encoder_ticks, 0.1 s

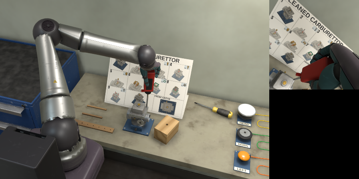R joints -31 60 -80 108 -77 -68 92, 548 -135 272, 1 2 -100, 100 6 1, 35, tips 3 21 123, 21 68 125, 5 73 125, -12 78 121, -28 68 109. Torso joints 809. Base. Camera -446 -399 1097, 72 23 -65, 30 -95 0
1700,2727,1135,3276,1168,1278,3098,35,3,21,123,21,68,125,5,73,125,-12,78,121,-28,68,109,809,0,0,2048

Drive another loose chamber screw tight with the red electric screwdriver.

1700,2727,1135,3277,1170,1279,3097,20,8,52,113,20,49,119,4,63,123,-12,74,121,-28,69,109,809,0,0,2048
